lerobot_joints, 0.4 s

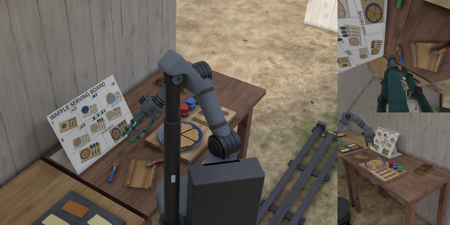R joints 33 -57 33 107 47 58 -52, 482 263 148, -14 67 -73, 19 -70 -69, 48. Torso joints 739. Base. Camera -1082 364 1468, 78 -14 -61, -17 -98 0
{"j1.pos": 32.7, "j2.pos": -56.6, "j3.pos": 33.0, "j4.pos": 107.0, "j5.pos": 46.5, "j6.pos": 58.1, "j7.pos": -52.2, "grip.pos": 37, "t1.pos": 738.8, "forward.pos": 0.0, "left.pos": 0.0, "turn_left.pos": 0.0}

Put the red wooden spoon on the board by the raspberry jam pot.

{"j1.pos": 51.7, "j2.pos": -66.9, "j3.pos": 37.0, "j4.pos": 121.2, "j5.pos": 65.4, "j6.pos": 55.6, "j7.pos": -88.2, "grip.pos": 37, "t1.pos": 738.8, "forward.pos": 0.1, "left.pos": 0.0, "turn_left.pos": 0.0}
